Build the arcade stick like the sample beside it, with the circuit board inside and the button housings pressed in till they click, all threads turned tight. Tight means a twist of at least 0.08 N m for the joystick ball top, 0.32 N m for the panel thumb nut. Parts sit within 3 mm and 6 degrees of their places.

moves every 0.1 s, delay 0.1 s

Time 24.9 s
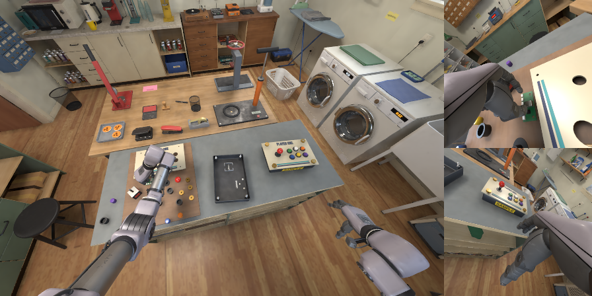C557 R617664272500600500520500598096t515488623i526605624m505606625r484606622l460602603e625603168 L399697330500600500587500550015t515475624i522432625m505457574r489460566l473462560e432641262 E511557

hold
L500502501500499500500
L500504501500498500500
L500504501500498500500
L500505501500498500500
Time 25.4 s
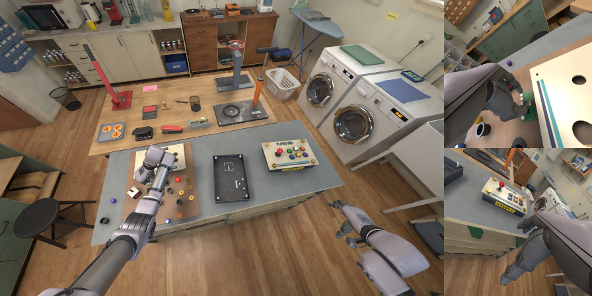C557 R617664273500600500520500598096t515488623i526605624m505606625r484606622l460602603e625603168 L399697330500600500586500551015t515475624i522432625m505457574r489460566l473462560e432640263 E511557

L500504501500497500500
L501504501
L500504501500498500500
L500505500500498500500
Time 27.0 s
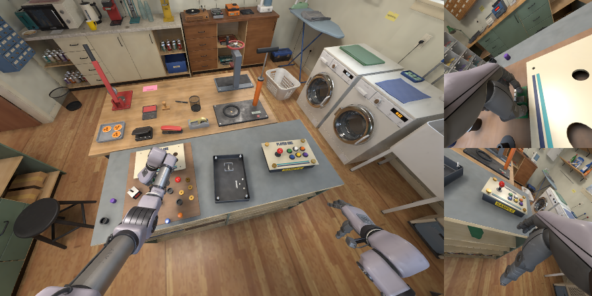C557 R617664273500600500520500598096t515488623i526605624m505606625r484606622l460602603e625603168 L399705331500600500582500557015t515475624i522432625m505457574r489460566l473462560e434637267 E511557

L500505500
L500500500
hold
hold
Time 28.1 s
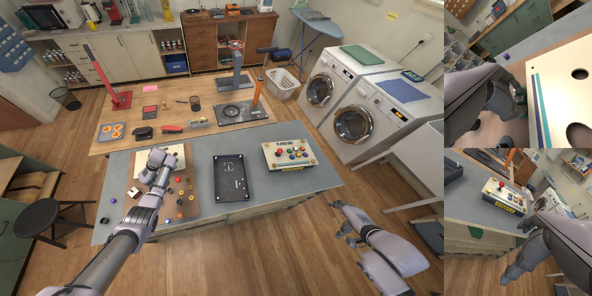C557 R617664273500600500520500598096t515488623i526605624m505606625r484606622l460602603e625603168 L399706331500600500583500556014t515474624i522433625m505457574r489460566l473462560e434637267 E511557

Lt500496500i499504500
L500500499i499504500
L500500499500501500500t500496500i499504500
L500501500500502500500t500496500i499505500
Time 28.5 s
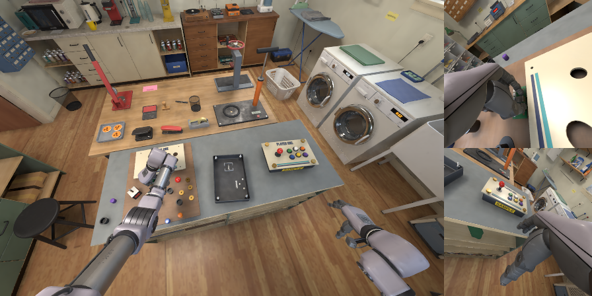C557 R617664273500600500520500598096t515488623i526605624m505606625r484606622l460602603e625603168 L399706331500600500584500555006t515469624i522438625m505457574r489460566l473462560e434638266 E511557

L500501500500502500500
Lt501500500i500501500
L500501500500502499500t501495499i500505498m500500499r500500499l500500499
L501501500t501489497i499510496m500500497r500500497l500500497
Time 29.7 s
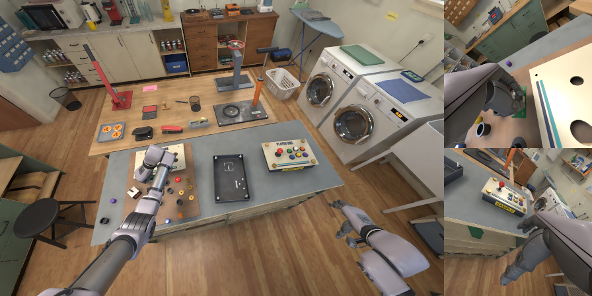C557 R617664273500600500520500598096t515488623i526605624m505606625r484606622l460602603e625603168 L399693331500600500586500551000t513465624i521442625m505456567r489459559l473462554e431640262 E511557

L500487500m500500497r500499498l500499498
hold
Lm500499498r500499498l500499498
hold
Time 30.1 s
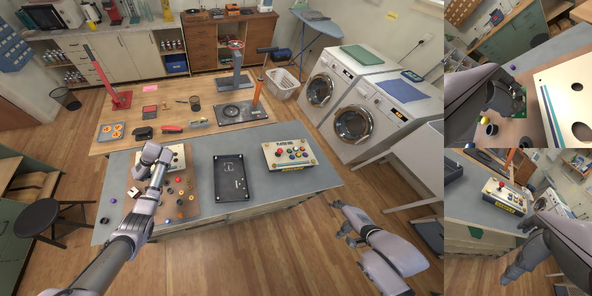C557 R617664273500600500520500598096t515488623i526605624m505606625r484606622l460602603e625603168 L399689331500600500586500551001t514465624i521442625m505456564r488458557l473461552e431640262 E511557

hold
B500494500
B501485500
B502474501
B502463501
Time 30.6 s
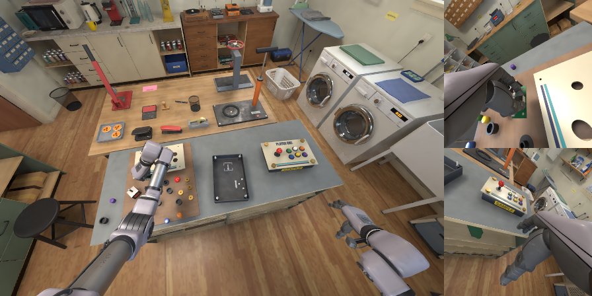C557 R615666269500600500520500598096t515488623i526605624m505606625r484606622l460602603e623606165 L397691328500600500586500550001t514465624i521442625m505455563r488458556l472461551e429642260 E511557

B502453501
B503445501
B504438501
B504433501
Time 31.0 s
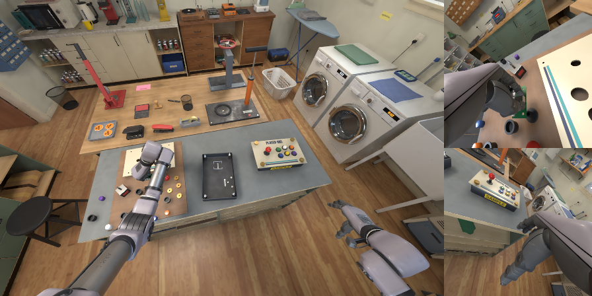C557 R619664268500600500520500598096t515488623i526605624m505606625r484606622l460602603e627604164 L400689326500600500586500551001t514465624i521442625m505455563r488458556l472461551e432641258 E511557

B504431501
B504432501
B504433501
B504434502
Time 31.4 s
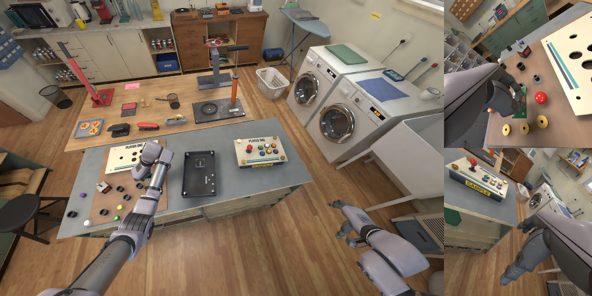C557 R621662269500600500520500598096t515488623i526605624m505606625r484606622l460602603e633601163 L403687328500600500586500550001t514465624i521442625m505455563r488458556l472461551e439638259 E511557

B503440501
B503447501
B503454501
B502462501
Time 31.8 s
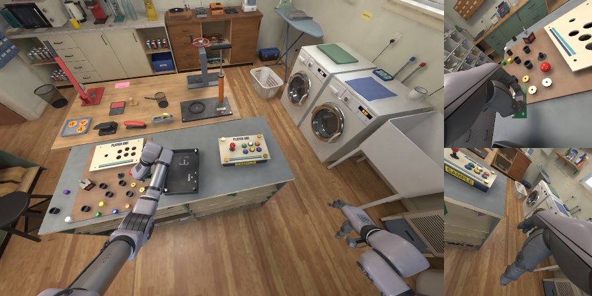C557 R615669269500600500519500598096t515488623i526605624m505606625r484606622l460602603e623608164 L396694327500600500586500551001t514465624i521442625m505455563r488458556l472461551e428645258 E511557

B501472501
B501484500
hold
hold
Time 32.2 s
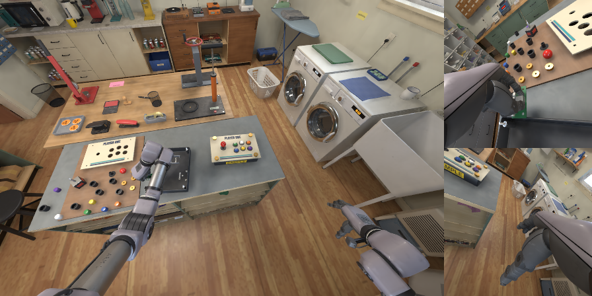C557 R615665271500600500520500598096t515488623i526605624m505606625r484606622l460602603e623604167 L397690330500600500586500550001t514465624i521442625m505455563r488458556l472461551e428641262 E511557

hold
hold
hold
hold
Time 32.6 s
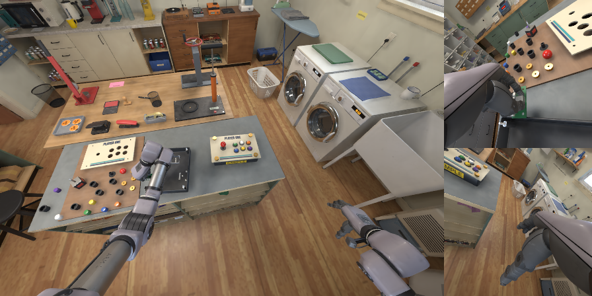C557 R614665271500600500520500598096t515488623i526605624m505606625r484606622l460602603e622604167 L396690330500600500586500550001t514465624i521442625m505455563r488458556l472461551e428641262 E511557

L512501502500513500500
L525502504500525500500
L534504503500533500500
L533503504500534500500
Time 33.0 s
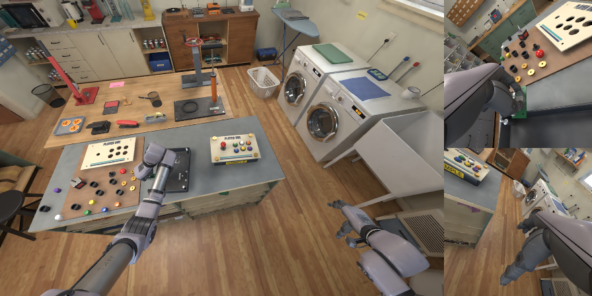C557 R615665271500600500520500598096t515488623i526605624m505606625r484606622l460602603e622604166 L403690331500600500596500529001t514465624i521442625m505455563r488457556l472461551e433645255 E511557

L534502505500536500500
L535503505500536500500
L534503505500535500500
L534503505501535500500
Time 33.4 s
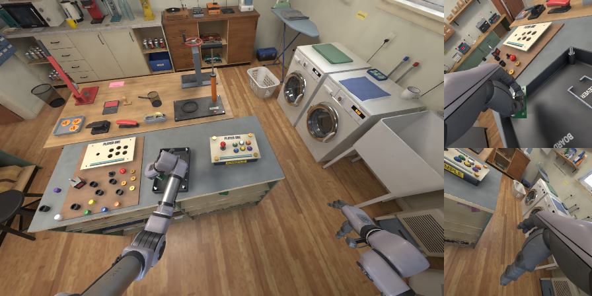C557 R614665271500600500520500598096t515488623i526605624m505606625r484606622l460602603e622604167 L415691333500600500599500483001t514465624i521442625m505455563r488458556l472461551e439649247 E511557

L534503505501536500500
L535503504500536500500
L534503505500536500500t505487495m500499499l500499500
L534503505500535499500
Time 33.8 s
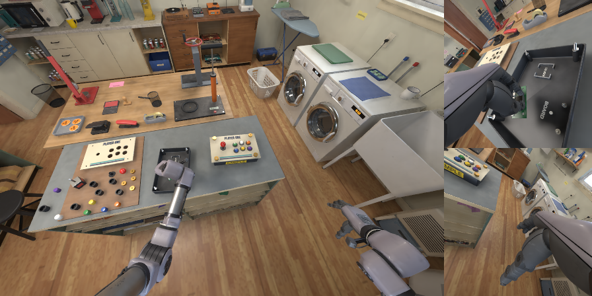C557 R614665271500600500520500598096t515488623i526605624m505606625r484606622l460602603e622604167 L430692335499600499578500437001t514465624i521442625m505455563r488458556l472461551e445652238 E511557

L531503504500532499500
L526502504501528499500
L516501503501517499500
Lt502486496
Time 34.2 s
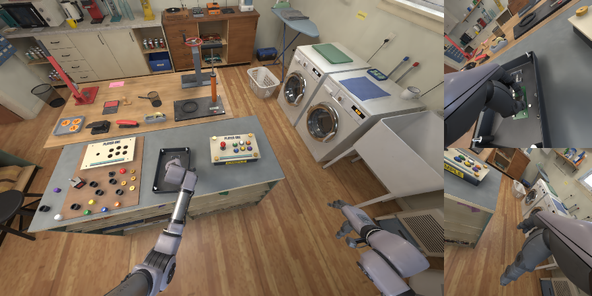C557 R614665271500600500520500598096t515488623i526605624m505606625r484606622l460602603e622604167 L443693337500600500541500409002t516465624i521442625m505455562r488458556l472460551e448653233 E511557

hold
L499500500500500500500
hold
L500501500
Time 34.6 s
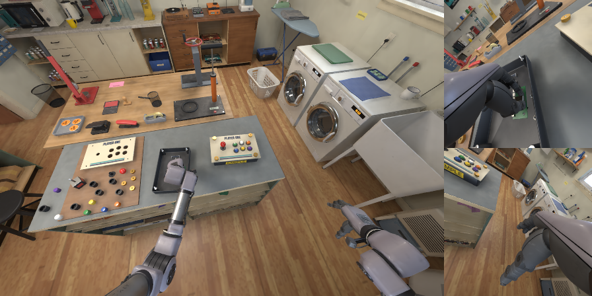C557 R614665271500600500520500598096t515488623i526605624m505606625r484606622l460602603e622604167 L444693337500600500535500406002t515465624i521442625m505455562r488458556l472460551e448653233 E511557

L501503499500499500500
L501505499
L502506499499498500500
L501505499
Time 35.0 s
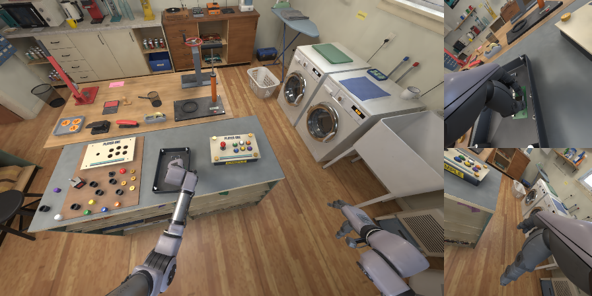C557 R614665271500600500520500598096t515488623i526605624m505606625r484606622l460602603e622604167 L445695337500600500536500407002t515465624i521442625m505455562r488458556l472460551e449653233 E511557

L501505499500498500500
L500506499
L501506499
L501506500
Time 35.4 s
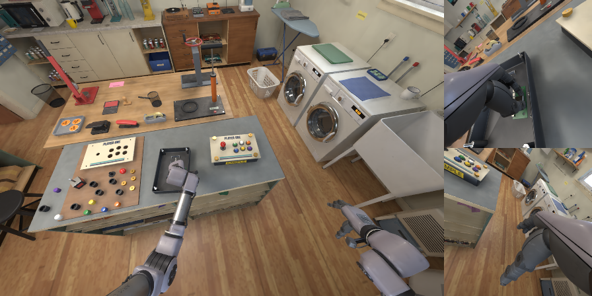C557 R614665271500600500520500598096t515488623i526605624m505606625r484606622l460602603e622604167 L445697336500600500538500408002t515465624i521442625m505455562r488458556l472460551e449653233 E511557

L500506500
L500506500500499500500
L500506500
L500506500
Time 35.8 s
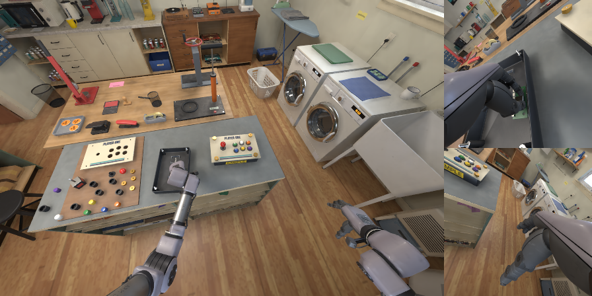C557 R614665271500600500520500598096t515488623i526605624m505606625r484606622l460602603e622604167 L445700336500600500539500408002t515465624i521442625m505455562r488458556l472460551e449653233 E511557

L500505500
L500505500
L500506500
L500505500
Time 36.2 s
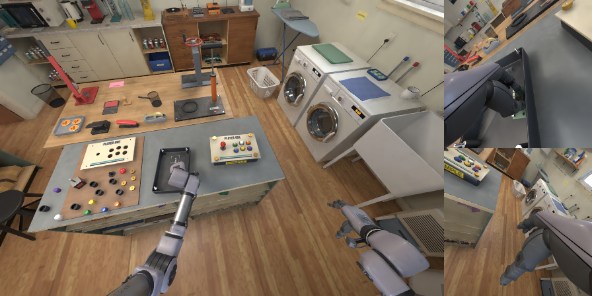C557 R614665271500600500520500598096t515488623i526605624m505606625r484606622l460602603e622604167 L445702336500600500539500408002t515465624i521442625m505455562r488458556l472460551e449653233 E511557

L500504500
L500504500
L500503500
L500503499
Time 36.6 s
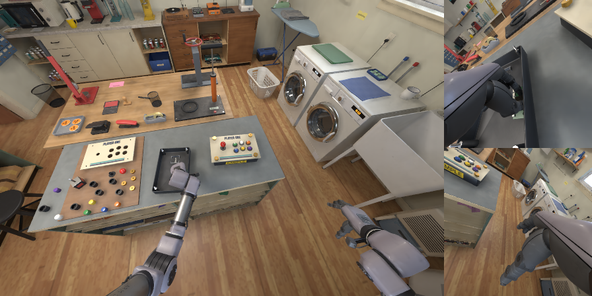C557 R614665271500600500520500598096t515488623i526605624m505606625r484606622l460602603e622604167 L445704337500600500539500408002t515465624i521442625m505455562r488458556l472460551e449653233 E511557

L500503499
L500504499t502487495
L500504499
L500503499
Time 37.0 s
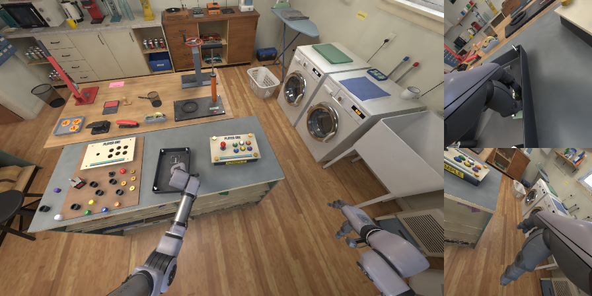C557 R614665271500600500520500598096t515488623i526605624m505606625r484606622l460602603e622604167 L445705337500600500539500408002t515465624i521442626m505455562r488458556l472460551e449653233 E511557

L500502499
L500502499
hold
hold
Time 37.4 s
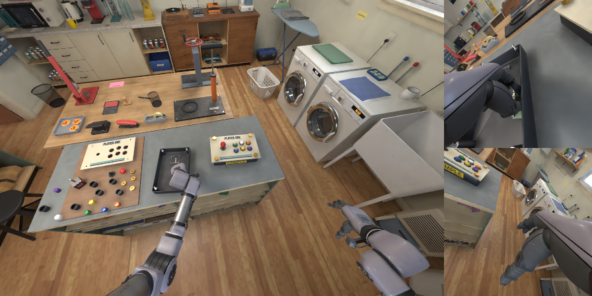C557 R614665271500600500520500598096t515488623i526605624m505606625r484606622l460602603e622604167 L445706337500600500539500408002t514465624i521442625m505455562r488458556l472460551e449653233 E511557

Lt501493498i499508497
Lt500499500i500501500
Lt500501500i500499500
hold
Lt500501500i500499500
L500502499500499500500i500498500
Lt500505500i500495500
Lt501507500i501493500m500501505r500502504l500502504
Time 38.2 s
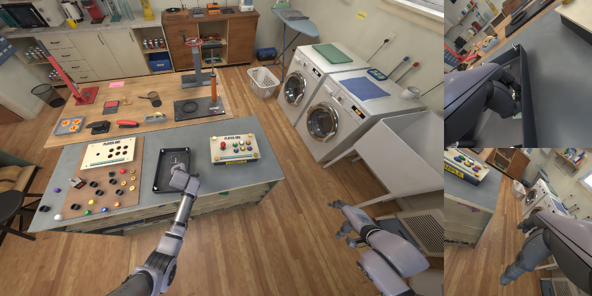C557 R614665271500600500520500598096t515488623i526605624m505606625r484606622l460602603e622604167 L445706337500600500540500408005t514467624i522440625m505455562r488458556l472460551e449653233 E511557

Lt501508500i501492500m500501506r500503506l500501504
Lt502508501m500500506r500502508l500501504
L501500500i500495501m500500506l500501504
L501493500t501503501m500501506r500500505l500502505
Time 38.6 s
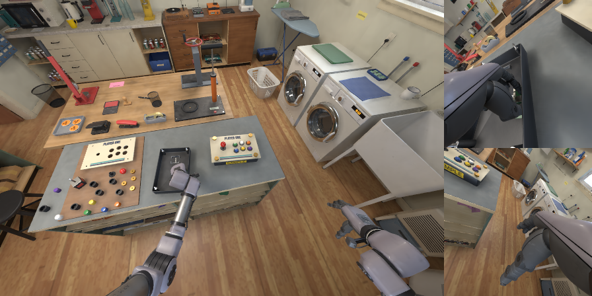C557 R614665271500600500520500598096t515488623i526605624m505606625r484606622l460602603e622604167 L445706337500600500540500408013t515472624i522433625m505455569r489460563l473461556e449653233 E511557

L502485499t501498500i500501500
L502477500t501491499i499508498m500501500r500499500l500500501
L501474501t501485497i499514496m500500497r500500497l500500497
L500476501t501487496i499512496r500500497l500500497
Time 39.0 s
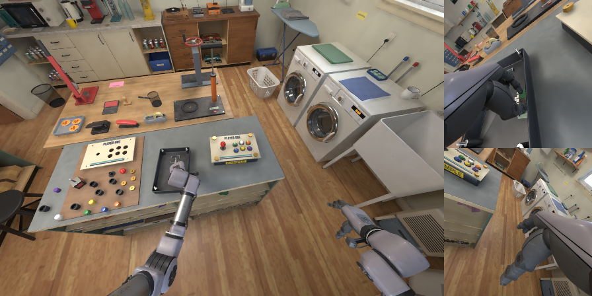C557 R614665271500600500520500598096t515488623i526605624m505606625r484606622l460602603e622604167 L445697336500600500540500408003t516466623i522439624m505457572r489460565l473462558e450653233 E511557

L500481500t499506501i500496502m500500502r500500502l500500501
L500490500r500500503
Lt499511503
hold
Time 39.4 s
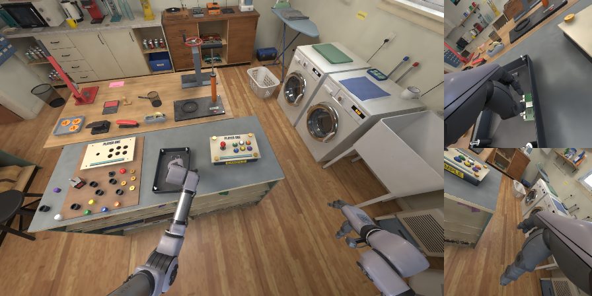C557 R614665271500600500520500598096t515488623i526605624m505606625r484606622l460602603e622604167 L445692336500600500540500408008t515470624i522437626m505457573r489460566l473462559e450653233 E511557

Li500499500
hold
Lt500504501i501494501m500500504
Lt500516502i502482502m500496522
Lt500526501i503469501m500473543
Lt500534498i503468498m500448545
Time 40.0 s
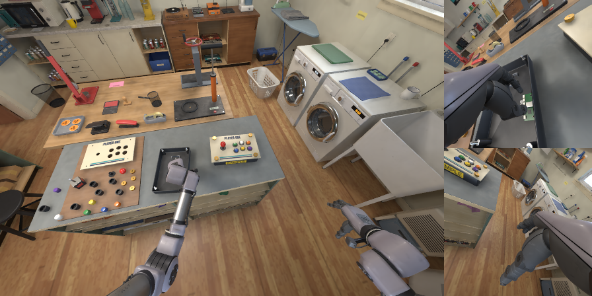C557 R614665271500600500520500598096t515488623i526605624m505606625r484606622l460602603e622604167 L445692336500600500540500408019t515477625i523428627m505457581r489460566l473462559e450653233 E511557

Lt500526497i502478496m500448528
Li501489497m500462509
Lm500481500
hold
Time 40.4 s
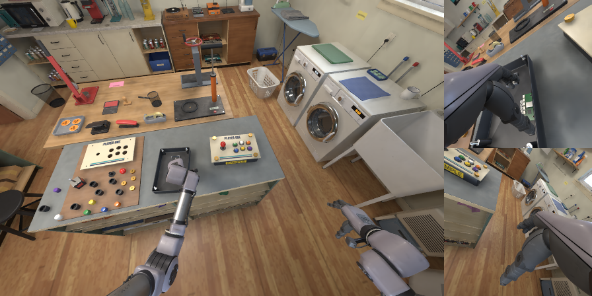C557 R614665271500600500520500598096t515488623i526605624m505606625r484606622l460602603e622604167 L445692337500600500540500408096t515511623i526395624m505399626r489460566l473462559e450653233 E511557

L500499500t500499500i500505501m500502499
L500493500t500495501i499508501m500508500
L500486500t500492501i499510501m500511500
L500483500t500490501i499510500m500511500
